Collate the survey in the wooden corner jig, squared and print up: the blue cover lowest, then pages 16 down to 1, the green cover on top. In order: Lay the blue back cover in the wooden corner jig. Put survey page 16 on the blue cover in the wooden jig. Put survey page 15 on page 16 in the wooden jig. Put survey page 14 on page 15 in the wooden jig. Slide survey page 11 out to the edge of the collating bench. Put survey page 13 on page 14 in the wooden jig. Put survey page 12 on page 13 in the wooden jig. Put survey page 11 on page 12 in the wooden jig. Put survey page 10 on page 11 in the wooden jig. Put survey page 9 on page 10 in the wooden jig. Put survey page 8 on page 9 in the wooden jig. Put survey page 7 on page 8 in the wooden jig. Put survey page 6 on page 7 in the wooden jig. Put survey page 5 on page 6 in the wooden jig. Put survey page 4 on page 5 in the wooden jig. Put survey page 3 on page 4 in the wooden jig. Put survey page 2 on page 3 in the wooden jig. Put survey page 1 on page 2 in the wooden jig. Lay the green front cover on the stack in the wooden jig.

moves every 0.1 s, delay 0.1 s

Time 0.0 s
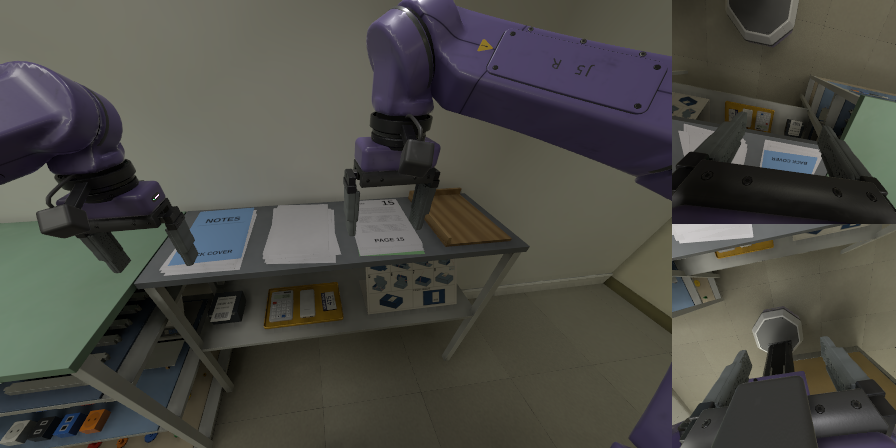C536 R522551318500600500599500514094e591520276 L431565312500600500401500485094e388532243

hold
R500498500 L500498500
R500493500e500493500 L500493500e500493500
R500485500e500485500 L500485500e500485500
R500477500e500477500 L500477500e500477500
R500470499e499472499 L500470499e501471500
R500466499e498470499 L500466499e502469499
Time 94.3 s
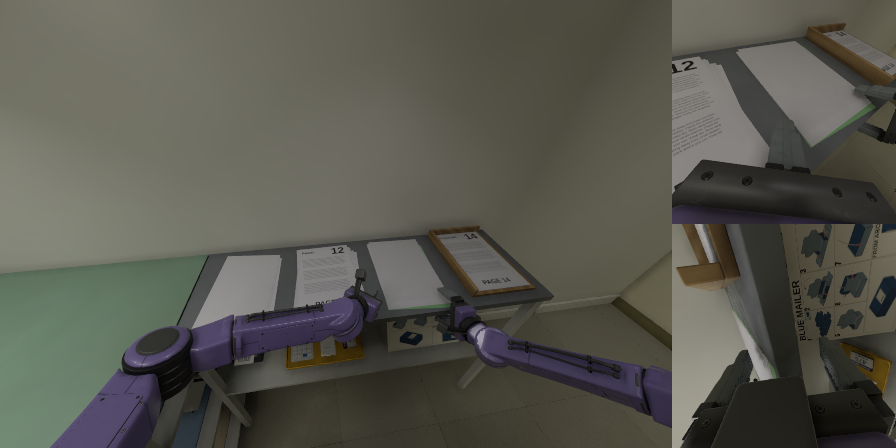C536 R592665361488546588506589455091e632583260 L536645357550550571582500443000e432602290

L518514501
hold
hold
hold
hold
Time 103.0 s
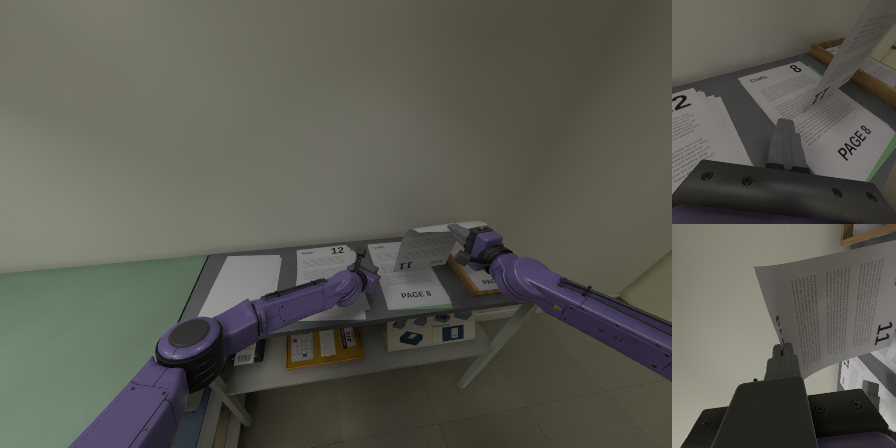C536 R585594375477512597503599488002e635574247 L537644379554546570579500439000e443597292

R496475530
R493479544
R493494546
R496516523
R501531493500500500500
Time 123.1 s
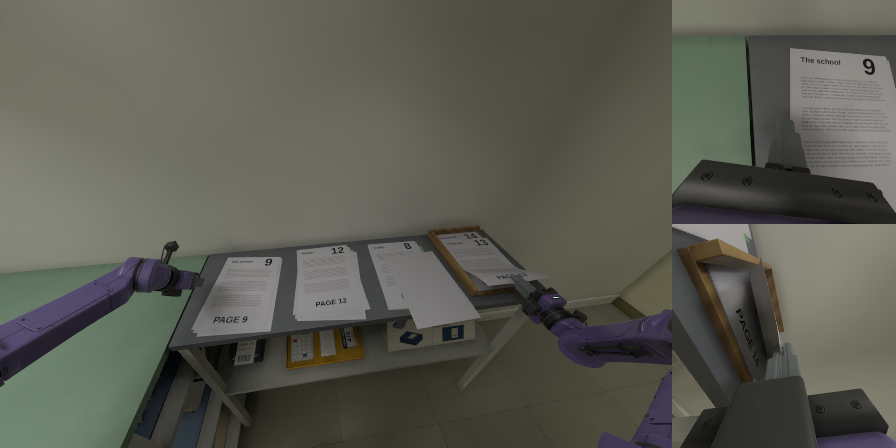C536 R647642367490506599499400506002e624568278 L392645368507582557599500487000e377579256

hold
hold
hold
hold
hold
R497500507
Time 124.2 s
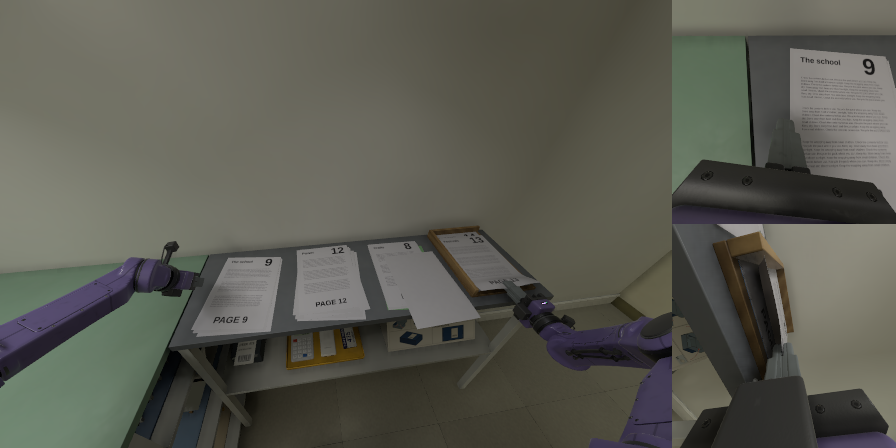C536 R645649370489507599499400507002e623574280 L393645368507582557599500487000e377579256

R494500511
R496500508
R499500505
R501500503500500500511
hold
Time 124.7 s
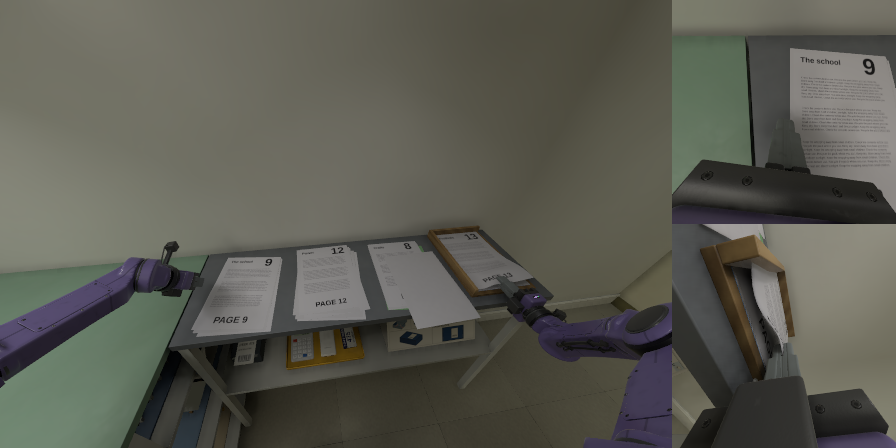C536 R644649374489507599499400507003e621575283 L393645368507582557599500487000e377579256

hold
hold
R500499499
R500500496
R501500492
R501500488
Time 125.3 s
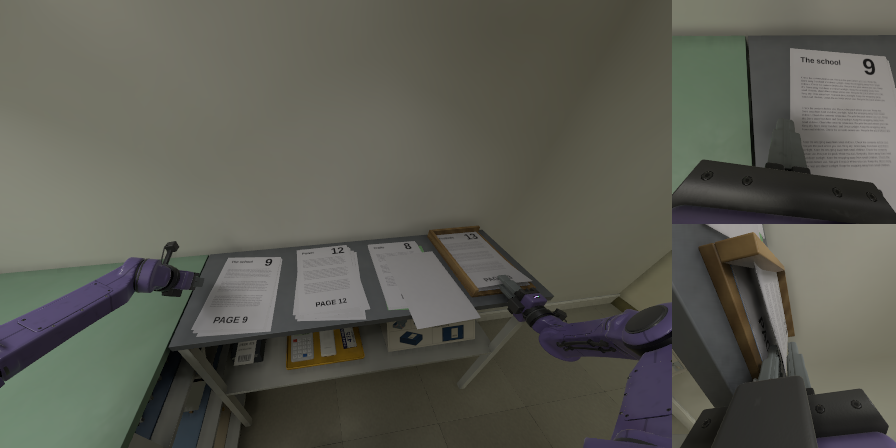C536 R644649374489507599499400507013e621575283 L393645368508582557599500487000e377579256

R502500487
R502500486
R502500486
R503500481
R503499477
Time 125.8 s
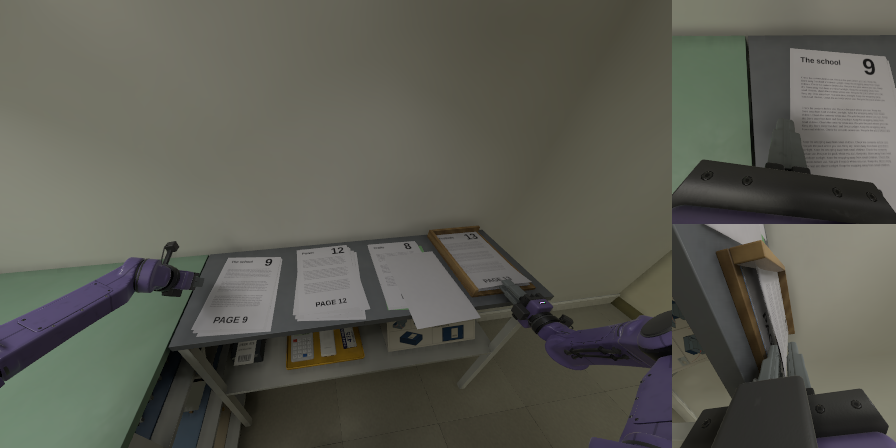C536 R644649369489507599499400507013e623574280 L393645368508582557599500487000e377579256

R502500480
R501499488
hold
hold
hold
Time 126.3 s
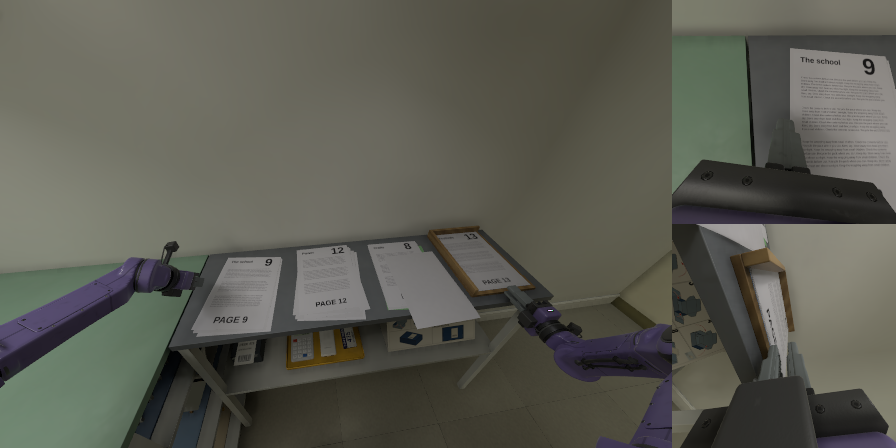C536 R645649363489507599499400507013e625572277 L393645368508582557599500487000e377579256

hold
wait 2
R491497484497500510500 L520496494501501500500
R481495470494500520504 L541493487502501500500
R470493463490500531500 L559490481503502500500
R462492464488501538506 L566489478503503500500
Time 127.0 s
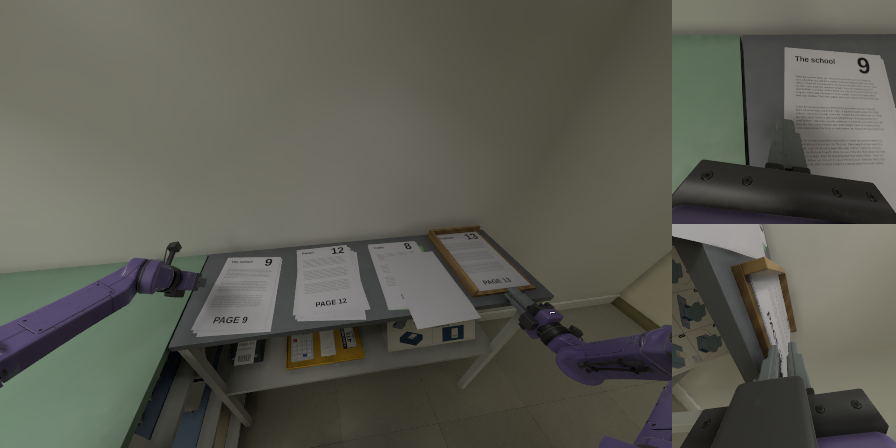C536 R643649359488509599506401510017e625569275 L397645366508582557599500487000e376579255

R457491469486502543500 L569491478503503500500
R455492474485503545505 L570493480504503499500e502501504
R453493476484504546500 L570497481504503499500e504504508
R451495477484505546506 L571498482504503499500
R448498477484506545500 L571500483504503499500
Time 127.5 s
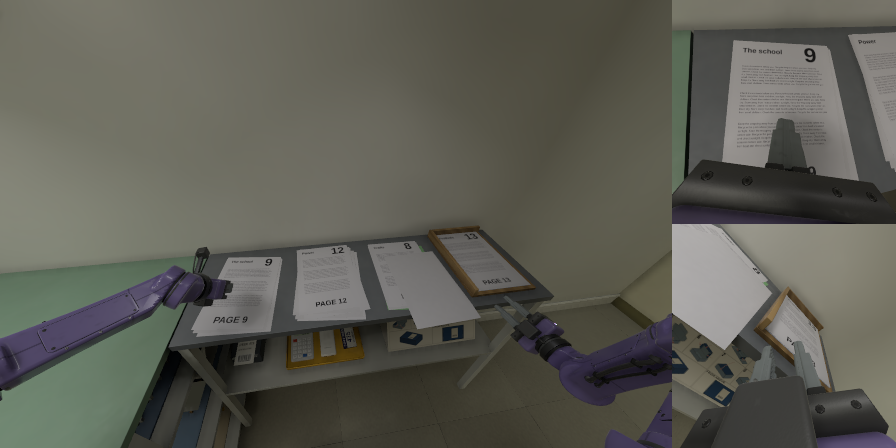C536 R627646348484519597557422525028e620554278 L423641358510579561599501483000e376577255

R445501477484507545506e489482503 L572503485504503499500
R441506477484507545500e494488500 L572507486503503499500
R438509478485508545508 L572511488503503499500
R435514479487508544500 L571514489504503499500
R433517480488508543507 L567517491504503499500
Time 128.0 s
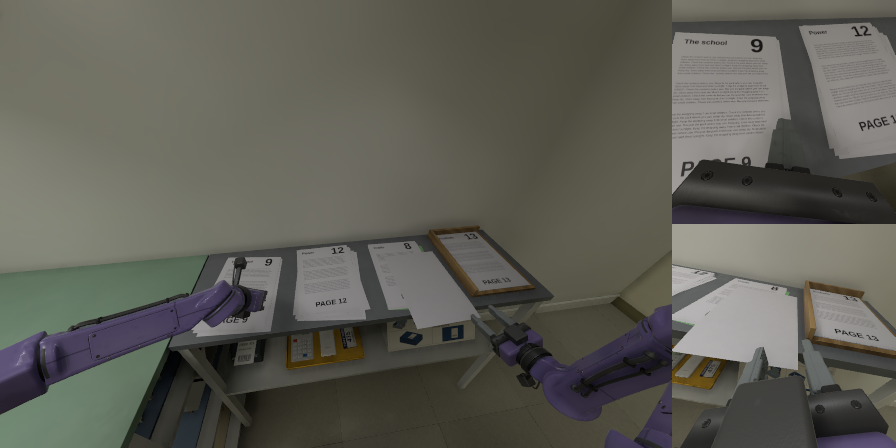C536 R606646339479527594592475528048e616548280 L451643353513576564598500479000e382580264

R432520481488509542500 L553520494
R431521483488510542507 L535520498502502499500
R430520486487512542500 L518516500
R428518488485513542507
R430515491484515541500e513555493
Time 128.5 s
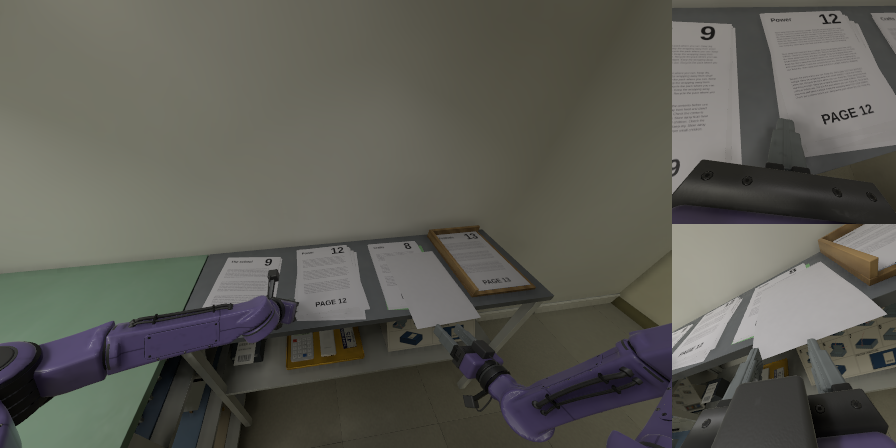C536 R579654332475529593593533515062e622560277 L470650351516573566597500477000e391584274

R433512495484517541507e497546515
R435511497483520540500
R434511500483521540506
R431511502483522540500
R430511506483523539505
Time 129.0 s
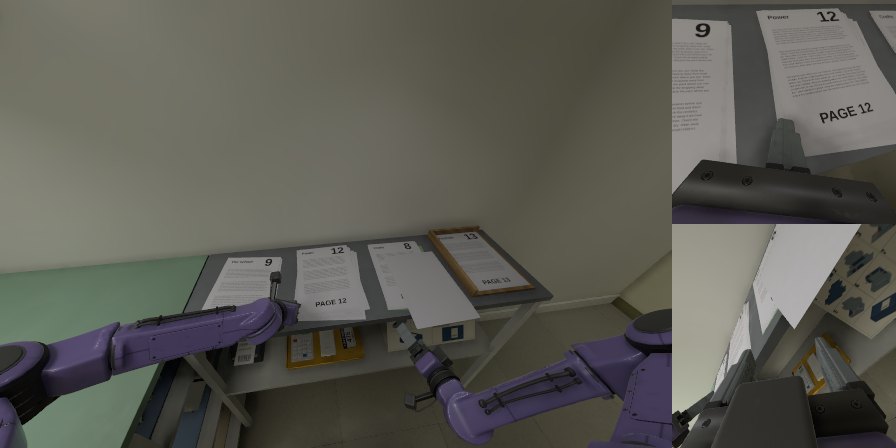C536 R554659331480535592562577484082e620577284 L471651351516573566597500476000e392585275

R432510514485522536500 L500500500
R437509524487519531505
R446508538491514522500
R457507549494509514500e468513517
R469505548
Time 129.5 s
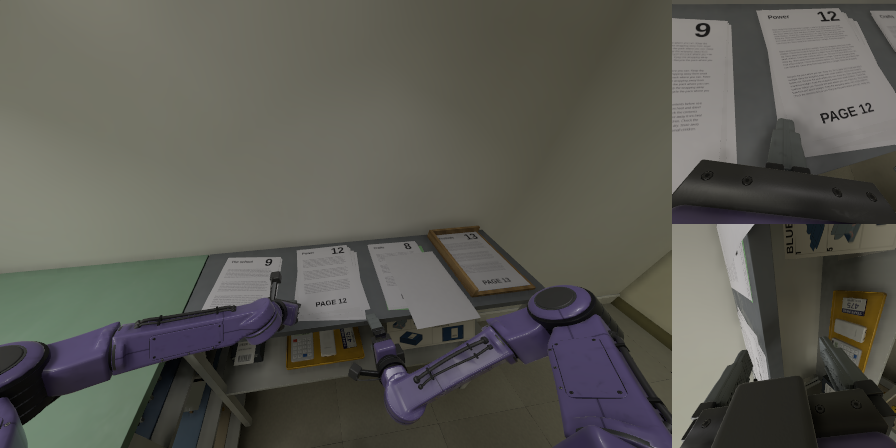C536 R529663338487544589514589458092e601587301 L471651351516573566597500476000e392585275

R480503539
R489502525
hold
hold
hold
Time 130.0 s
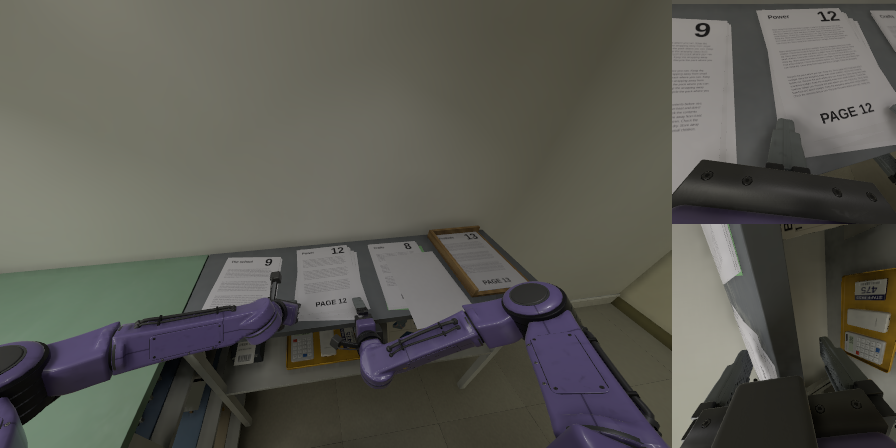C536 R520665352488546588506589455092e594589304 L471651351516573566597500476000e392585275

hold
hold
R501504500 L501505499
R501508500 L503511498
R501511500 L503516498
R500510500 L502518499
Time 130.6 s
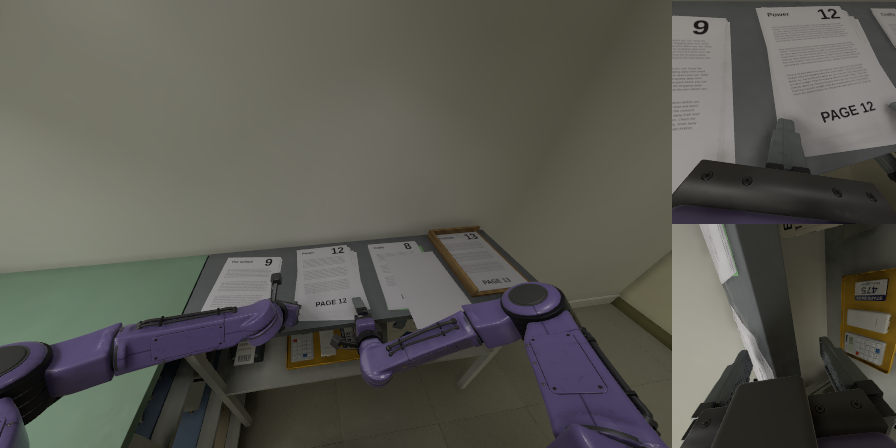C536 R520666352488546588507589455092e594590304 L471653350516573566597500476000e392586275

L500514499
R501503500
R509502501
R518502504
R527502506
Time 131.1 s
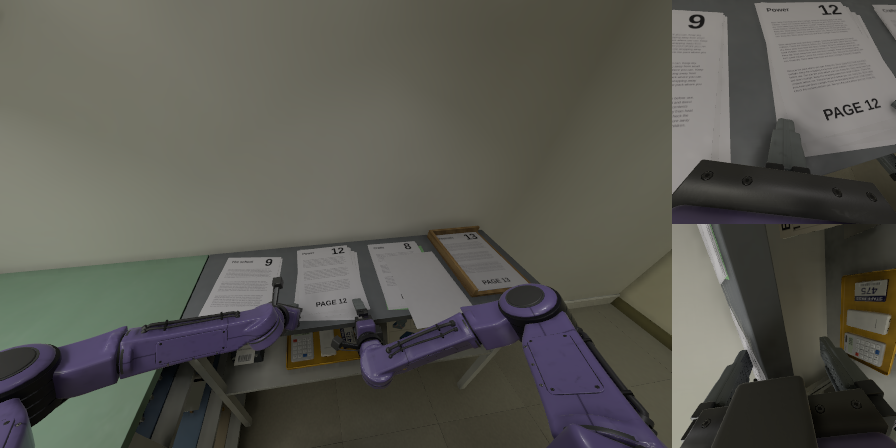C536 R521667353488545588507589455092e593591305 L471655351516572567597500476000e393588276

R531502506
R523502505
L500506500
R505498502 L500498500
R499494501 L500490503
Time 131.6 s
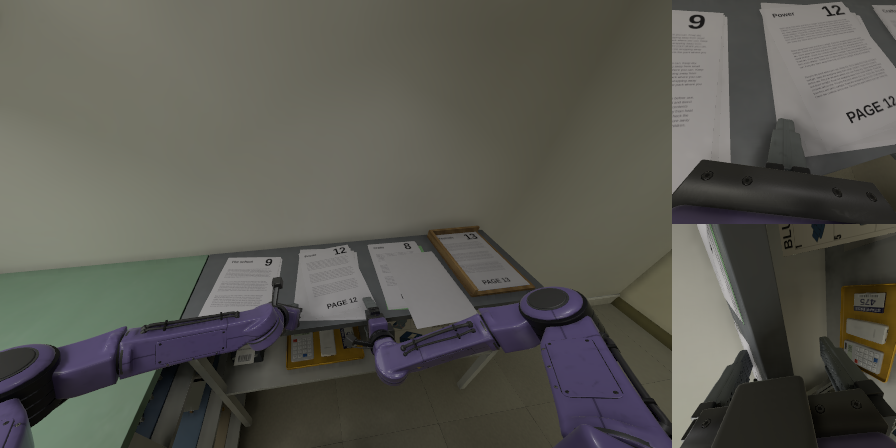C536 R529668354488545588507589455092e600589301 L471655351516572567597500476000e393588276

R488494500 L501487519
R475495498 L503486538501501500500e515497513
R465497496 L505492552e523502518
R459499496 L505497558
R458500496e466511513 L504500551501501499500
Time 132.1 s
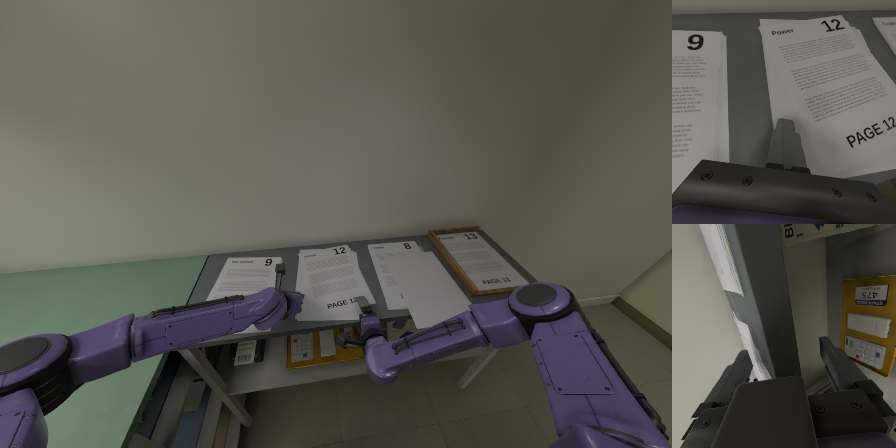C536 R522666354488546588507589455092e596589303 L472652361516572567597500476000e396586279

R457501495 L503502540
R457500495 L502503524
R459499494 L501505512
R470501496
R482503498 L500505501
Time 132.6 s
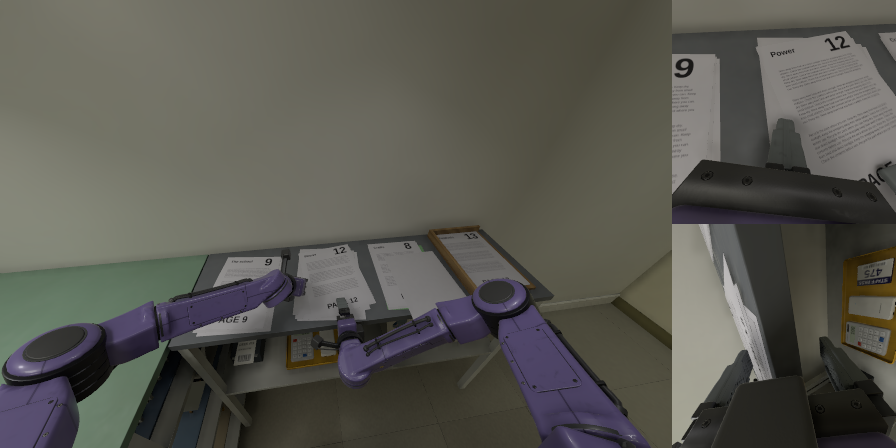C536 R506666352488546588507589455092e582592308 L473653374517572567597500475000e404588283

R493506499500500501500 L500508500
R498507499 L501512500
L500511500
R501503498
R505502492
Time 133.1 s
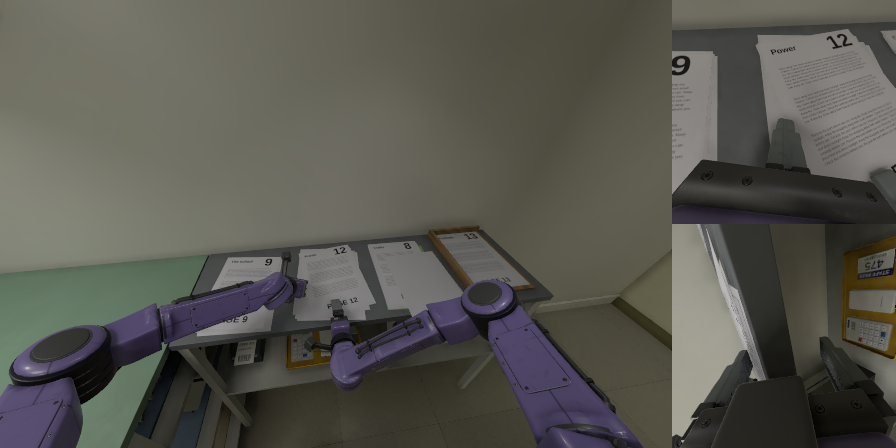C536 R503667352488545588506589455092e578594309 L473655375518571568597500475000e404590284

R511502484 L500508500
R517503474
R521504467e514501496
R523504464
R523504465
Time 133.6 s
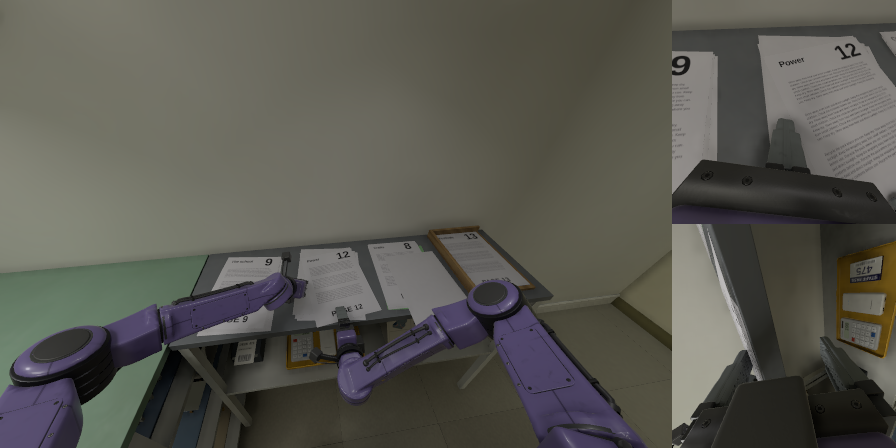C536 R508667344487545589506589456093e581593309 L474655375518571568597500475000e404590284

R520504471
R514503479
hold
R505501496500500500500 L500506500
R506493503506497501500 L500499500
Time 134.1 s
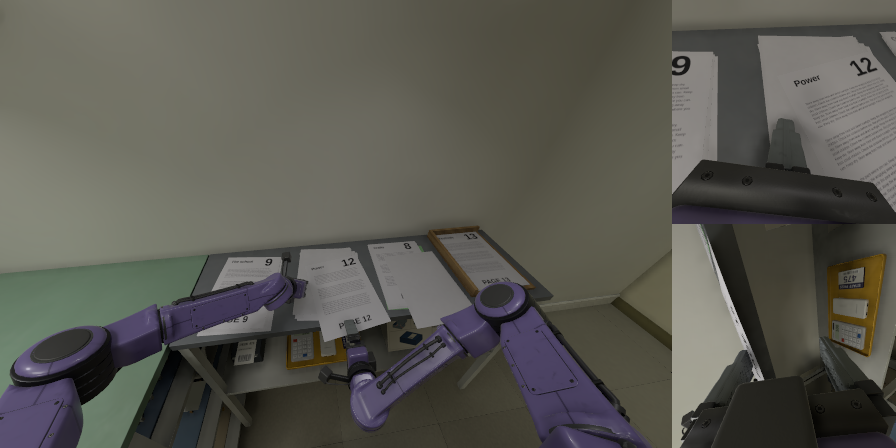C536 R513668334487545588506589456092e584593308 L473655375518571568597500475000e404590284

R508484507512494502493 L499490499
R511476509517492503500 L493482497
R512473508520491504465 L486475494
R512476507521490505500 L481474491
R512480506520491505500 L479476491
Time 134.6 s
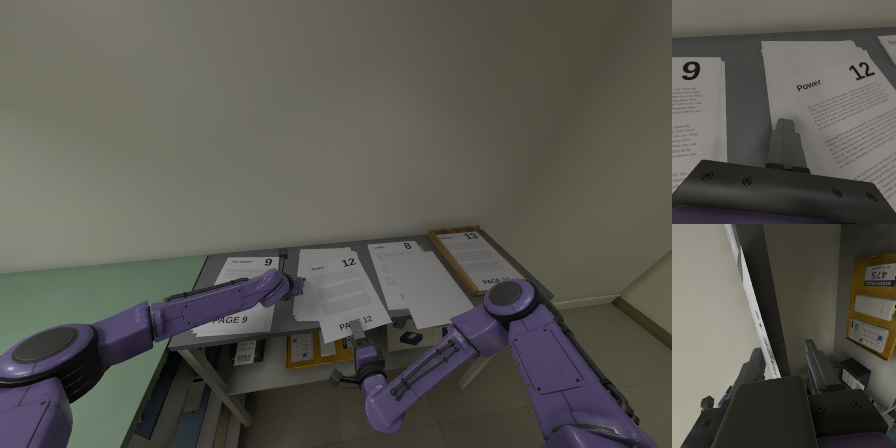C536 R517661336479528594506596472050e587590306 L471650373517572568597500475000e402587282

R508488505515493504500 L484484493
L491491497
hold
R501499500501499500460
R501500500500500500460
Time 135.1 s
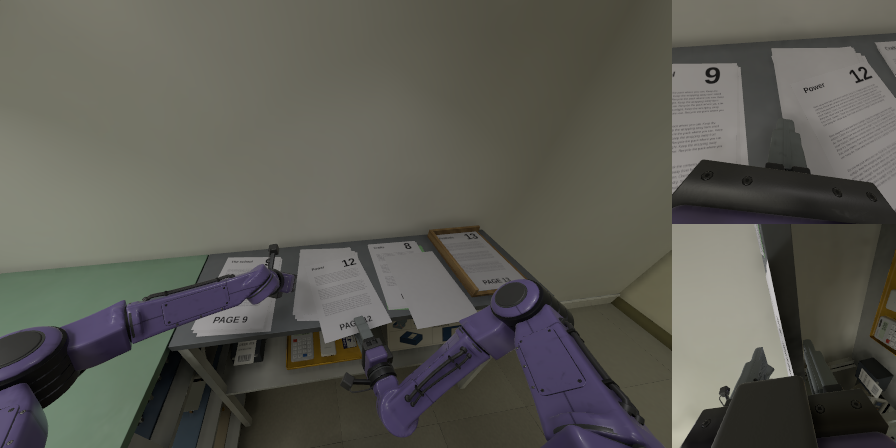C536 R520657338471512595504599488050e590590306 L466645371518572567597500475000e397583279

R501500500500500500460
R500500500500500500488
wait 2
R500478503501500500500
R500456507e518474495
R500438514502501500500
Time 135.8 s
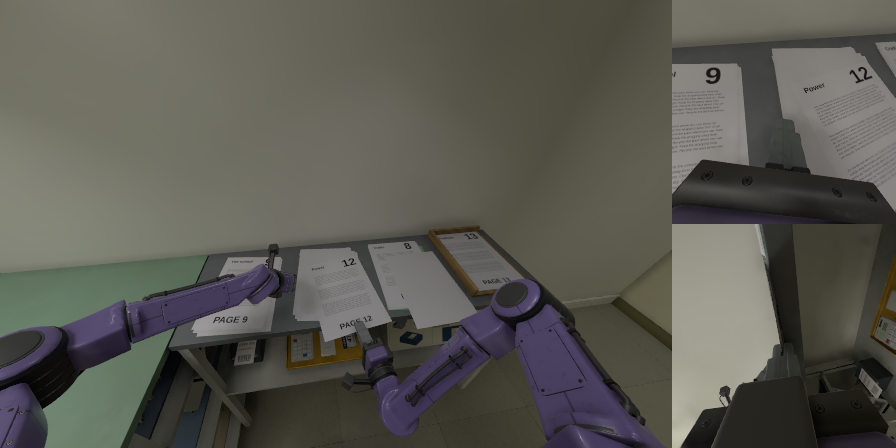C536 R520656338471512595504599488002e591589305 L466645371517572567597500475000e397583279

R501432520
R501432526
R502432529501502501500
R503433531
R504433531501503501500
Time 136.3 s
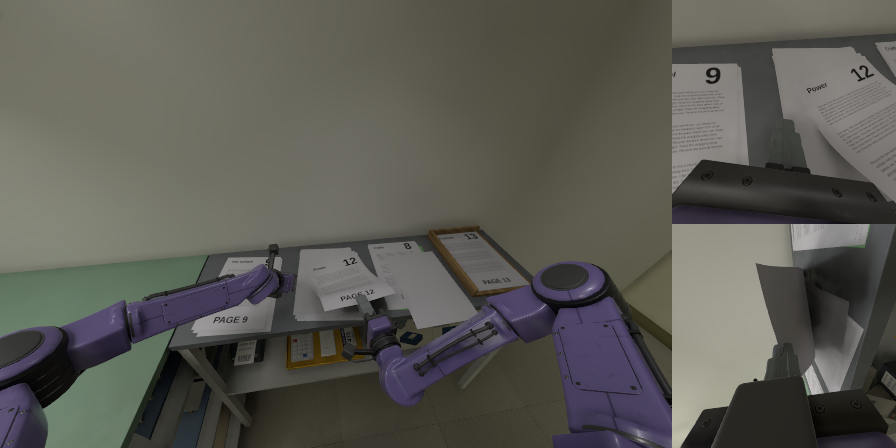C536 R520632346472511595504599490002e600573302 L466645371518572567597500475000e397583279

R505433531501503501500
R506433532501503501500
R509433533502503500500e519477478
R513436534502503500500e520482477
R521441537502501501500
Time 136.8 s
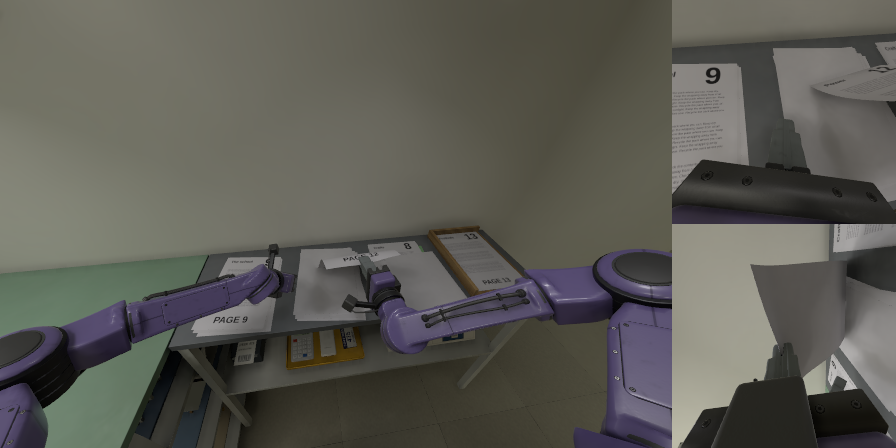C536 R522606358475509596502600491002e608560294 L466645371518572567597500475000e397583279

R529449539503498501500
R539459542503495501500
R546470542503493501500
R553480541504491501500
R557488539504491502500
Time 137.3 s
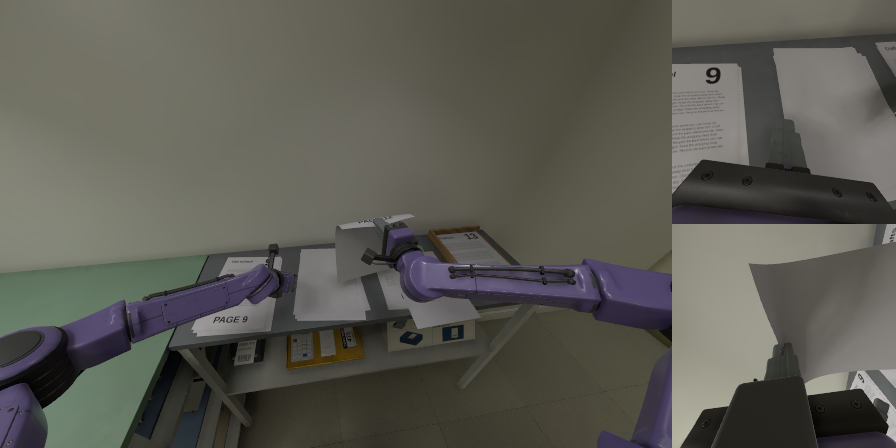C536 R533586374473506596502600494002e619559283 L466644371518572567597500475000e397583279

R562492536505492502500
R565496532505494502500
R568498527505496502500
R570499522505499501500
R573502517506502502500
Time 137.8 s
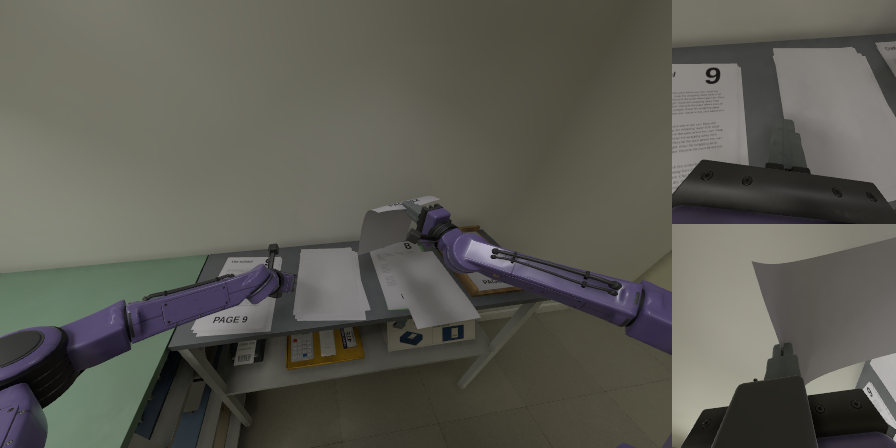C536 R557582388463499593499600501002e628568271 L466644371518572567597500475000e397583279

R574503513507504502500
R575503512507506502500
R575503512506507502500
R574502514505508502500
R574502515504508501500
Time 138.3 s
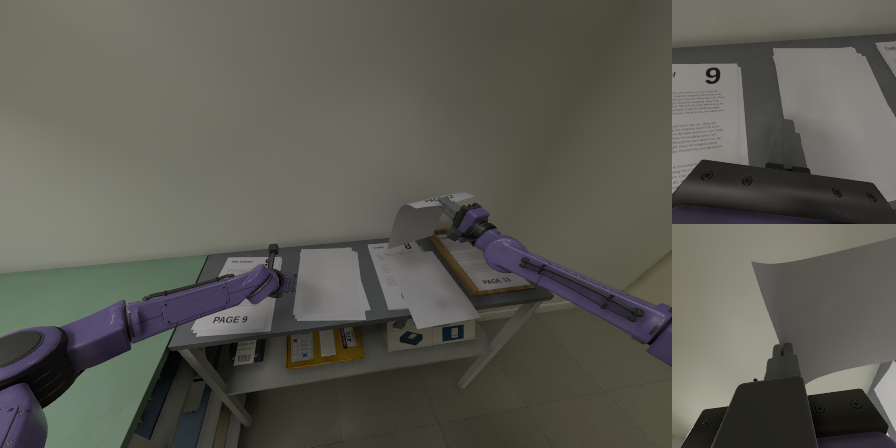C536 R585583394468490594497599510002e631575264 L466644371517572567597500475000e397583279

R573500518502509501500
R572500521500509500500
R572500524499509500500
R572500526498509500500
R571500527498508500500
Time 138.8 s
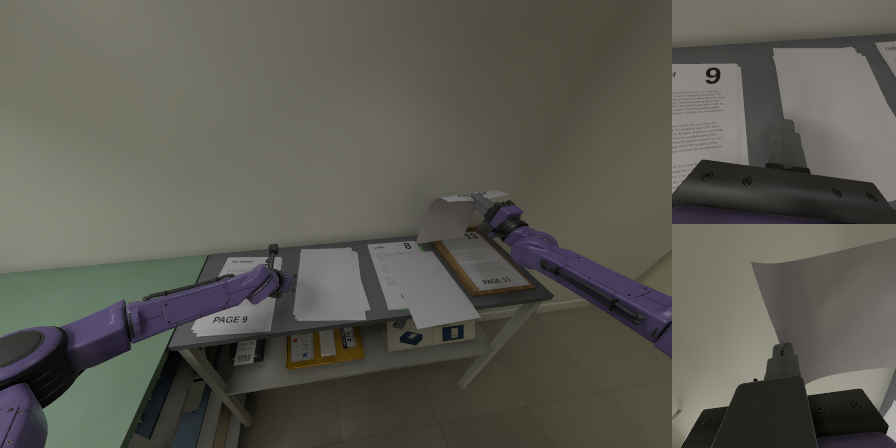C536 R614584401479487597497599513002e631575265 L466644371517572567597500475000e397583279

R569503526497507499500
R558515515497504499500e487498526
R546528500496502499500
R531539478495501499500
R520543460495500500500
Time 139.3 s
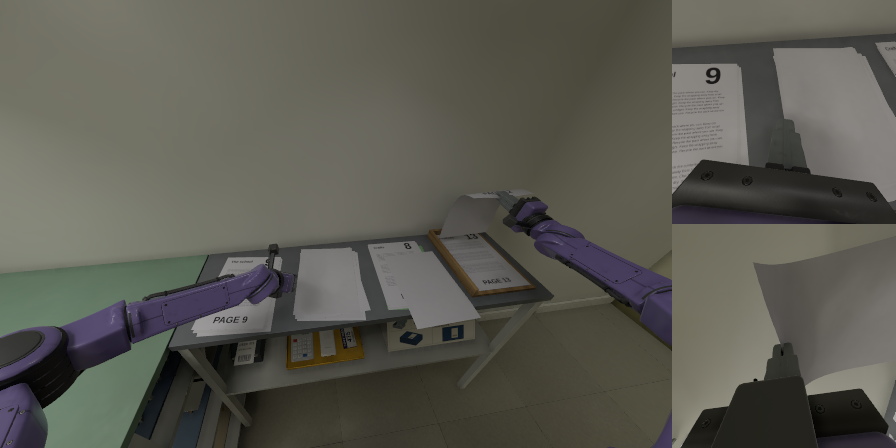C536 R638588409486491599499600509002e626573275 L466645371517572567597500475000e397583279

R513543447495500499500 L500499499
R509543442495499500500
R506546443495499499500
R505550446495499499500
R505555451495499499500
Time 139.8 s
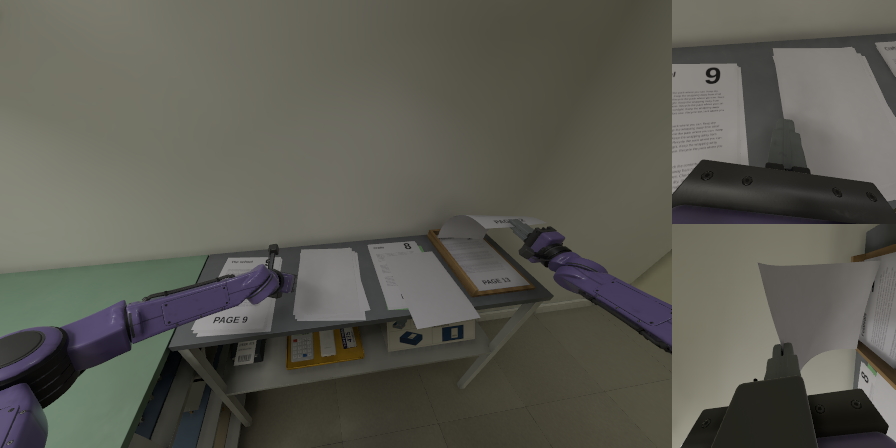C536 R645605391487498599500600502002e633579259 L466645371518572567597500475000e397583279

R505559455495499499500
R504562459495499500500
R504564462496499500500
R503567466496499500500
R504566470497500499500
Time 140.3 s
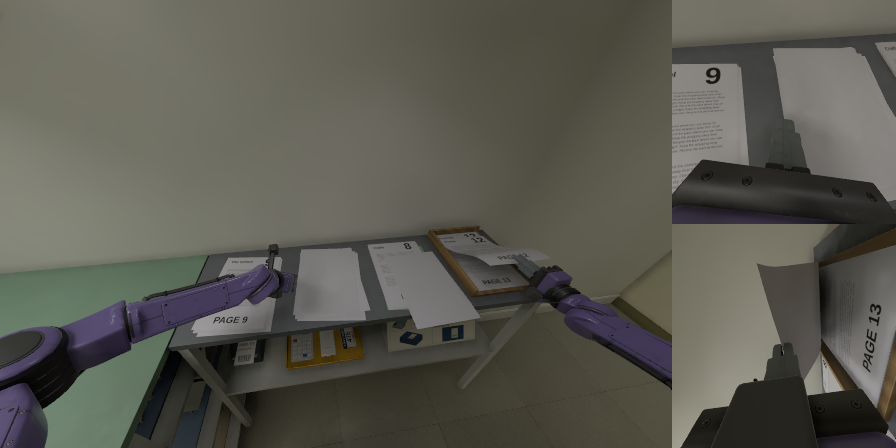C536 R647627373486504599501600496002e635583249 L466645371517572567597500475000e397583279

R504556476
R504542483
R502525490
hold
R500505498
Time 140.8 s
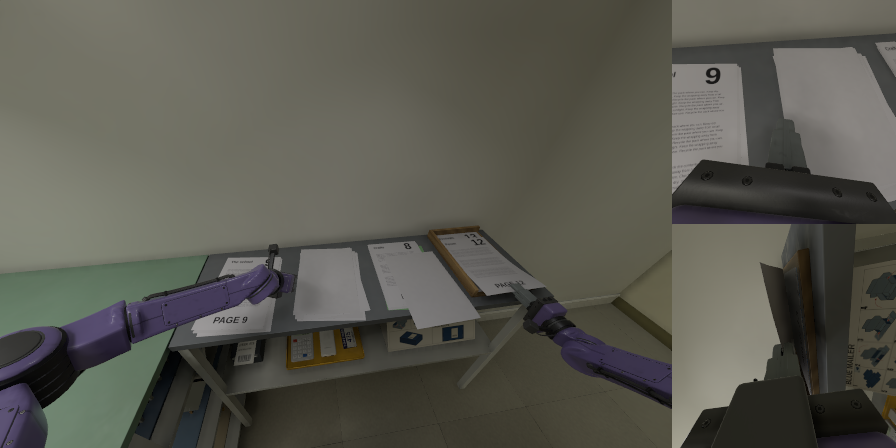C536 R648647364485507599501600493002e633582257 L466645371517572567597500475000e397583279

hold
hold
R500500500
hold
hold
R498500505
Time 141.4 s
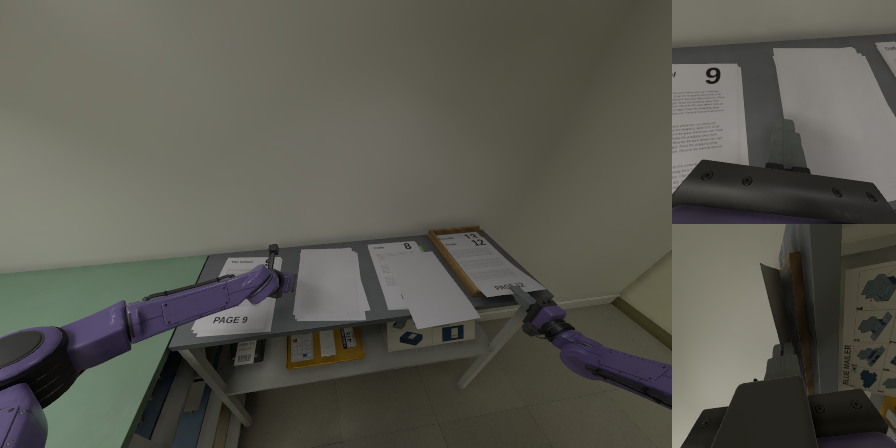C536 R648649364486507599501600493002e633582258 L466645371517572567597500475000e397583279

R495500513
R493500520
R492500524
R492500522
R491500518
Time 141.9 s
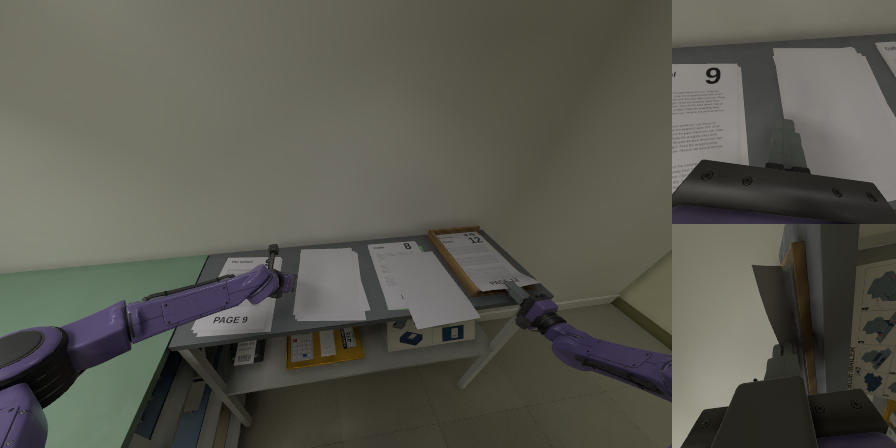C536 R646649369485507599502600493002e631582264 L466645371517572567597500475000e397583279

R493500513
R495500509
R498500506
R500500503500500500511
R501499502
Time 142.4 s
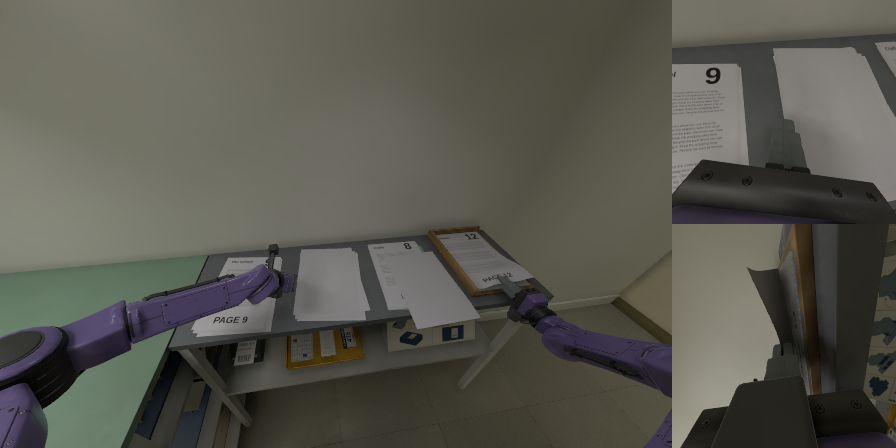C536 R644649374486507599501600493003e629582269 L466645371517572567597500475000e397583279

hold
R501499497
R501500493
R501500489
R501500488
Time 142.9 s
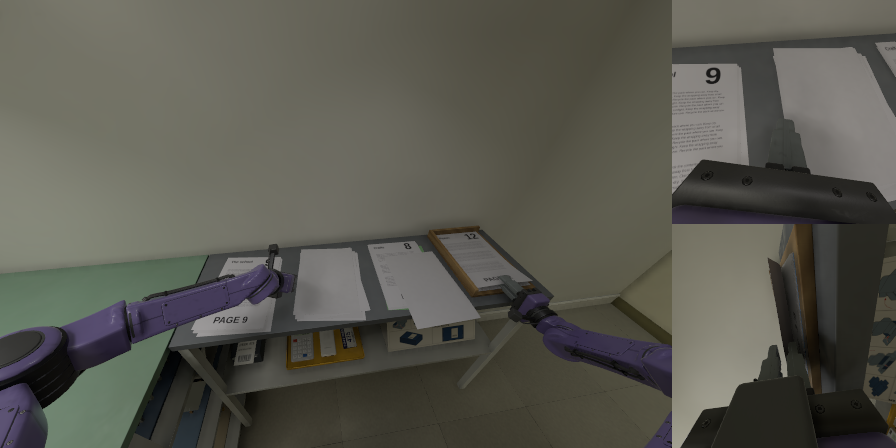C536 R645649373486507599502600493013e629582268 L466645371517572567597500475000e397583279

R502500487
R502500487
R503500483
R503500477
R502500478
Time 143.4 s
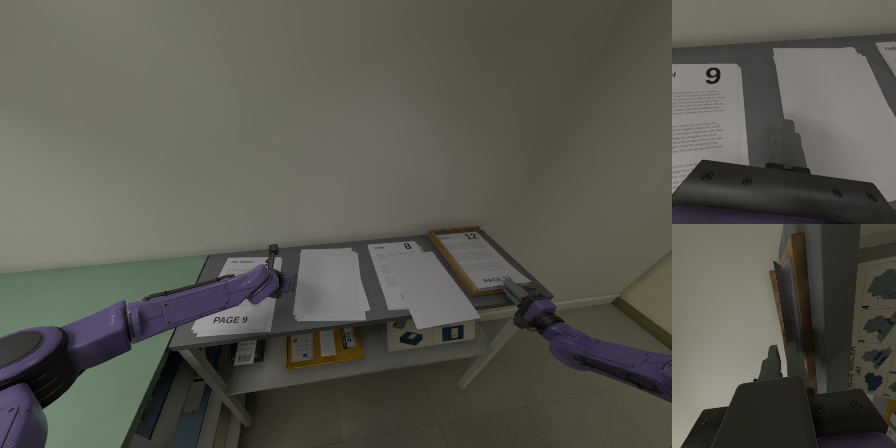C536 R645649368486507599502600493013e631582263 L466645371517572567597500475000e397583279

R501499485
hold
hold
hold
hold
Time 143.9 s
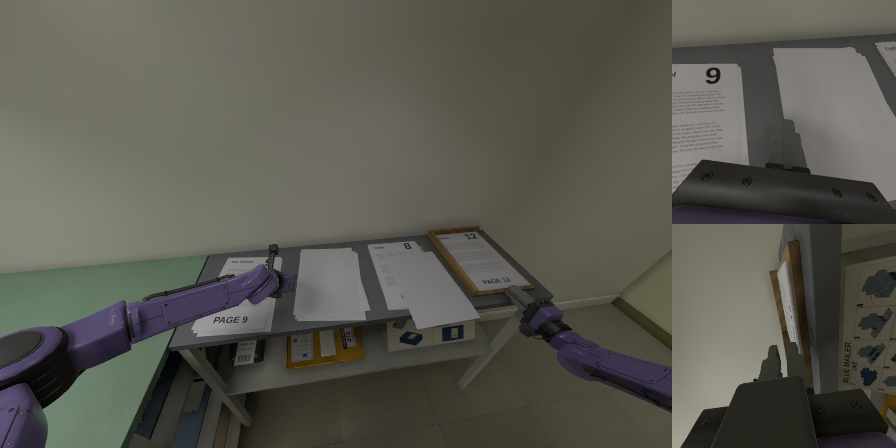C536 R646649363486507599502600493013e633582257 L466645371517572567597500475000e397583279

hold
hold
R492498481504499501500
R483496464508497502503
R469495453514495503500
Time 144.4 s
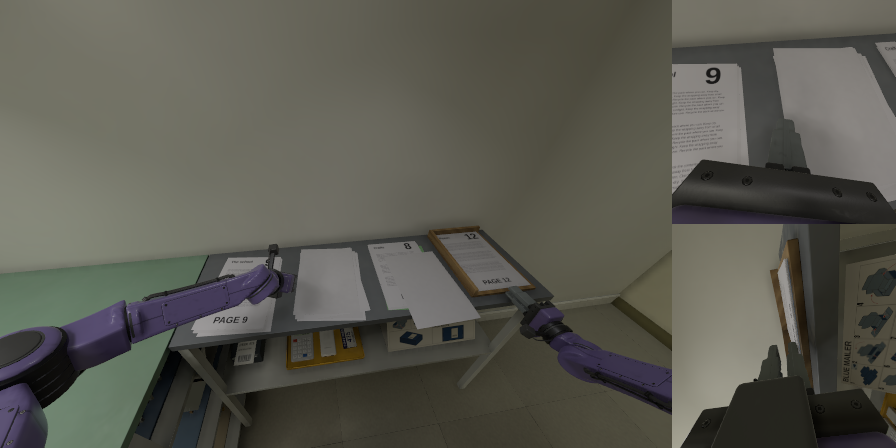C536 R645649361485506599501600495013e634582256 L466645371517572567597500475000e397583279

R458494453518496504504
R451497454517501503500
R449501455513508502505
R446505457505512500500e502503473
R443508461498511499504e501503471
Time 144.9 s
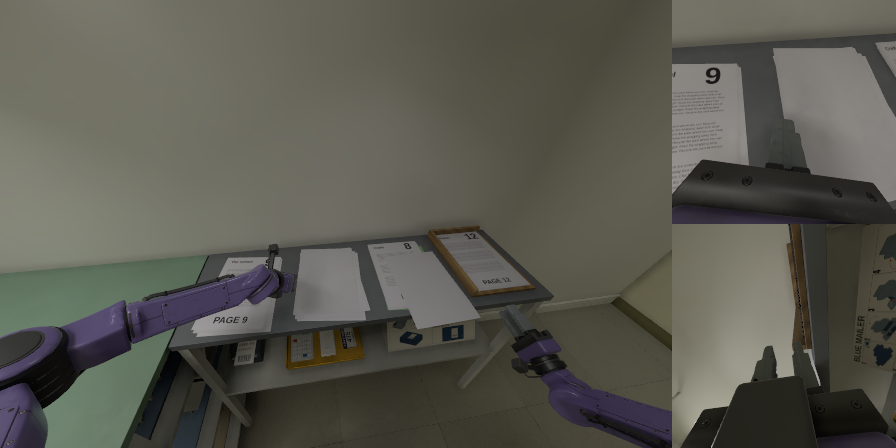C536 R629648343487486598498599514025e635584245 L466645371517572567597500475000e397583279

R438511468490505498500e500501472
R435514476485498498503e500497477
R432516483481492498500e499497485
R432518489481489498503e500497496
R441516495485490499500
